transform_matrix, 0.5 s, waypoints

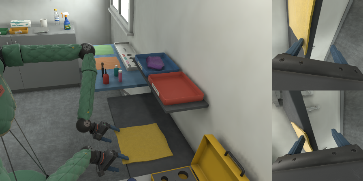R 720 -359 775, 83 0 -56, -56 0 -83, 85. L 720 -130 774, 83 0 -56, -56 0 -83, 85. Base. Camera 541 -1168 1767, 24 81 -53, 96 -27 4
right matrix: -0.001 -0.562 0.827 0.720 -1.000 -0.004 -0.003 -0.359 0.005 -0.827 -0.562 0.775; gripper: 0.085
left matrix: -0.002 -0.562 0.827 0.720 -1.000 -0.004 -0.005 -0.130 0.006 -0.827 -0.562 0.774; gripper: 0.085
base: 0.000 0.000 0.000

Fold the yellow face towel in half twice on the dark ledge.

right matrix: 0.001 -0.451 0.892 0.721 -1.000 -0.005 -0.001 -0.359 0.005 -0.892 -0.451 0.792; gripper: 0.045
left matrix: 0.000 -0.449 0.894 0.721 -1.000 -0.004 -0.002 -0.130 0.004 -0.894 -0.449 0.793; gripper: 0.046
base: -0.001 0.000 -0.001
